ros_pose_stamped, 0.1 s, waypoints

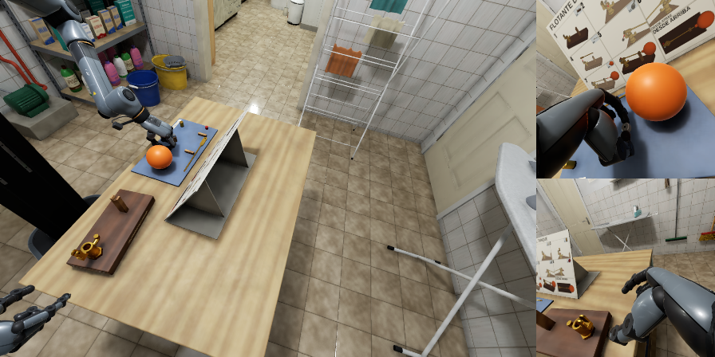R 593 -92 913, -32 70 -64, 93 35 -9, 43, tips 17 5 124, 27 85 125, 6 44 75, -13 40 66. L 324 414 819, 0 -1 -100, -82 -57 0, 4, tips 17 -31 107, 25 -58 109, 6 -44 65, -13 -41 58. Base. Camera 978 66 1510, -27 56 -78, 81 57 13
right_pose: {position: {x: 0.5932, y: -0.0920, z: 0.9132}, orientation: {x: -0.530, y: -0.734, z: -0.208, w: 0.370}}
right_gripper: {position: 0.0429}
right_thumb: {thumb_x: 0.0168, thumb_y: 0.0051, thumb_z: 0.1237}
right_index: {index_x: 0.0270, index_y: 0.0851, index_z: 0.1251}
right_middle: {middle_x: 0.0056, middle_y: 0.0439, middle_z: 0.0745}
right_ring: {ring_x: -0.0131, ring_y: 0.0405, ring_z: 0.0664}
left_pose: {position: {x: 0.3242, y: 0.4139, z: 0.8191}, orientation: {x: 0.887, y: -0.463, z: 0.002, w: 0.003}}
left_gripper: {position: 0.0037}
left_thumb: {thumb_x: 0.0168, thumb_y: -0.0306, thumb_z: 0.1075}
left_index: {index_x: 0.0249, index_y: -0.0576, index_z: 0.1091}
left_middle: {middle_x: 0.0056, middle_y: -0.0440, middle_z: 0.0651}
left_ring: {ring_x: -0.0134, ring_y: -0.0415, ring_z: 0.0581}
base: {forward: 0.0000, left: 0.0000, turn_left: 0.000}

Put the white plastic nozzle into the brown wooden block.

right_pose: {position: {x: 0.5913, y: -0.0878, z: 0.8964}, orientation: {x: -0.532, y: -0.735, z: -0.208, w: 0.366}}
right_gripper: {position: 0.0390}
right_thumb: {thumb_x: 0.0168, thumb_y: 0.0074, thumb_z: 0.1237}
right_index: {index_x: 0.0271, index_y: 0.0849, index_z: 0.1251}
right_middle: {middle_x: 0.0056, middle_y: 0.0439, middle_z: 0.0753}
right_ring: {ring_x: -0.0132, ring_y: 0.0405, ring_z: 0.0665}
left_pose: {position: {x: 0.3298, y: 0.4047, z: 0.8906}, orientation: {x: 0.887, y: -0.461, z: 0.000, w: 0.002}}
left_gripper: {position: 0.0000}
left_thumb: {thumb_x: 0.0180, thumb_y: -0.0339, thumb_z: 0.1062}
left_index: {index_x: 0.0250, index_y: -0.0542, index_z: 0.1076}
left_middle: {middle_x: 0.0056, middle_y: -0.0440, middle_z: 0.0658}
left_ring: {ring_x: -0.0132, ring_y: -0.0405, ring_z: 0.0593}
base: {forward: 0.0001, left: 0.0000, turn_left: 0.000}
